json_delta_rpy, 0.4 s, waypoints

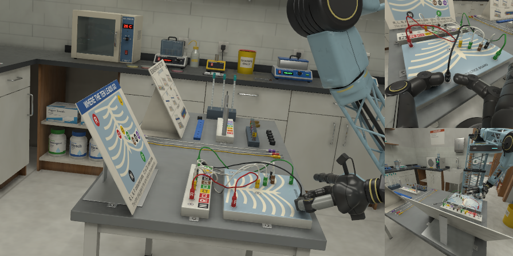R 425 19 845, 68 -61 -41, -67 -74 1, 17, tips 0 -21 158, 30 122 160, 0 19 160, -30 122 159. Camera 908 1137 1298, -15 -96 -24, -99 13 9

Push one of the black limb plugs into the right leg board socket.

{"arm": {"position": {"x": 0.7, "y": -0.4, "z": 2.6}, "rotation": {"roll": 1.4, "pitch": 1.4, "yaw": 0.0}, "thumb": {"thumb_x": 0.0, "thumb_y": -0.2, "thumb_z": 0.1}, "index": {"index_x": 0.0, "index_y": 2.4, "index_z": -2.0}, "middle": {"middle_x": 0.0, "middle_y": 0.4, "middle_z": 0.3}, "ring": {"ring_x": 0.0, "ring_y": 2.7, "ring_z": -2.6}}}
